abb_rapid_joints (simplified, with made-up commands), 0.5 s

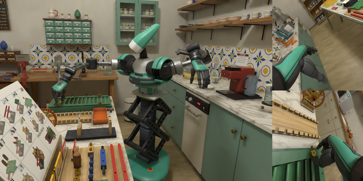R joints 101 41 -95 77 70 -58 18, 676 -216 946, 4 -23 -97, 94 34 -4, 18, tips 15 24 124, 15 71 125, 6 43 73, -10 40 63, -22 39 59. L joints 77 143 -50 125 93 -75 47, 235 567 1130, 1 0 -100, -57 -82 0, 96, tips 15 12 123, 21 -106 124, 4 -106 125, -13 -107 122, -28 -104 102. Torso joints 230. Base. Camera 1232 1066 1366, -69 -67 -25, -70 72 2
T_ROB_R: MoveAbsJ [101.0,40.6,-95.1,76.6,69.6,-57.6,18.5], v10, fine, tool0;
T_ROB_R: g_MoveTo 18.5;
T_ROB_R: Set_thumb [14.8,23.7,124.2];
T_ROB_R: Set_index [15.2,70.9,125.4];
T_ROB_R: Set_middle [6.4,43.5,73.2];
T_ROB_R: Set_ring [-9.6,40.0,63.2];
T_ROB_R: Set_little [-21.5,39.2,58.8];
T_ROB_L: MoveAbsJ [77.4,143.2,-49.6,124.9,93.4,-75.2,47.2], v10, fine, tool0;
T_ROB_L: g_MoveTo 96.0;
T_ROB_L: Set_thumb [15.1,12.0,123.1];
T_ROB_L: Set_index [21.1,-105.7,124.2];
T_ROB_L: Set_middle [4.0,-106.3,125.3];
T_ROB_L: Set_ring [-12.5,-106.9,121.6];
T_ROB_L: Set_little [-28.2,-104.4,102.2];
Set_torso [230.2];
Set_base [0.0,0.0,0.0];

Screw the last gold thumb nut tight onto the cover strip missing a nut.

T_ROB_R: MoveAbsJ [97.0,42.6,-87.9,67.5,94.1,-54.3,-9.3], v80, fine, tool0;
T_ROB_R: Set_thumb [14.6,23.5,124.3];
T_ROB_R: Set_index [15.1,70.6,125.3];
T_ROB_R: Set_middle [6.4,43.5,73.7];
T_ROB_R: Set_ring [-9.6,40.0,65.5];
T_ROB_R: Set_little [-21.4,39.4,59.3];
T_ROB_L: MoveAbsJ [77.4,143.3,-49.4,124.9,93.5,-75.3,47.1], v10, fine, tool0;
Set_torso [229.2];
Set_base [0.0,0.1,0.0];
